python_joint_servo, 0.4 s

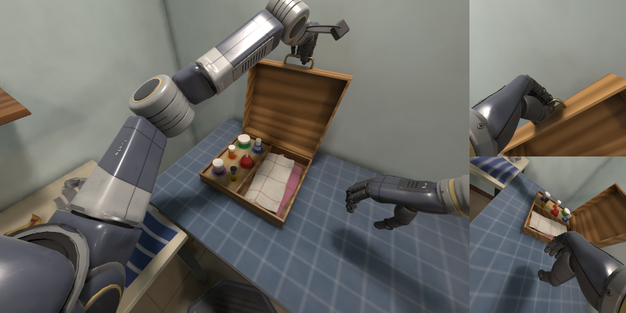R joints 91 85 -66 122 113 -79 -22, 337 -247 163, -1 0 -100, 57 82 0, 41, tips 15 19 124, 21 75 125, 4 75 125, -13 75 122, -27 78 109. L joints -4 106 -71 40 58 -51 28, 736 -89 369, 48 -19 -86, -79 32 -51, 0, tips 16 -39 124, 23 -50 125, 5 -48 124, -12 -54 120, -27 -51 109. Torso joints 470. Base. Head 11 46. Camera 113 14 532, 68 14 -72, 20 -98 0
right.servo_j([1.596, 1.488, -1.150, 2.125, 1.978, -1.376, -0.389])
right.gripper.move(0.041)
right.move_thumb(0.015, 0.019, 0.124)
right.move_index(0.021, 0.075, 0.125)
right.move_middle(0.004, 0.075, 0.125)
right.move_ring(-0.013, 0.075, 0.122)
right.move_little(-0.027, 0.078, 0.109)
left.servo_j([-0.065, 1.847, -1.242, 0.695, 1.005, -0.896, 0.481])
left.gripper.move(0.000)
left.move_thumb(0.016, -0.039, 0.124)
left.move_index(0.023, -0.050, 0.125)
left.move_middle(0.005, -0.048, 0.124)
left.move_ring(-0.012, -0.054, 0.120)
left.move_little(-0.027, -0.051, 0.109)
torso.move(0.470)
base.move(0.000, 0.000, 0.000)
head.move(0.199, 0.800)

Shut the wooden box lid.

right.servo_j([1.597, 1.487, -1.150, 2.125, 1.978, -1.376, -0.389])
left.servo_j([-0.024, 1.847, -1.234, 0.775, 0.993, -0.921, 0.528])
left.move_thumb(0.019, -0.068, 0.110)
left.move_index(0.019, -0.034, 0.118)
left.move_middle(0.005, -0.044, 0.121)
left.move_ring(-0.012, -0.052, 0.120)
left.move_little(-0.026, -0.048, 0.109)
